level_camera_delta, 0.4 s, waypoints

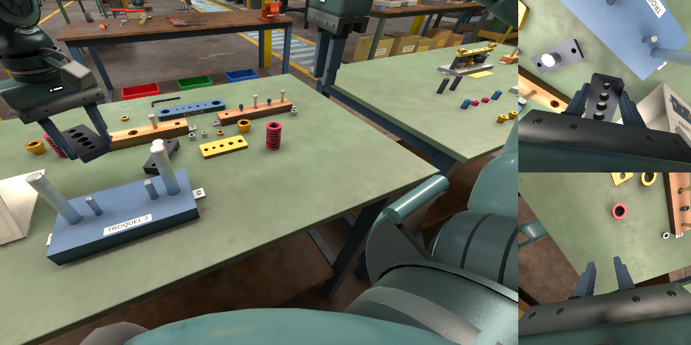R 118 142 415, 1 100 0, -21 0 98, 32. L -309 234 326, 0 100 0, -61 0 -79, 50. Base. Head -32 43. Camera 333, 0 68 73, 100 0 0

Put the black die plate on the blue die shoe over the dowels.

R500500500 L516476470500567500490 B500500500
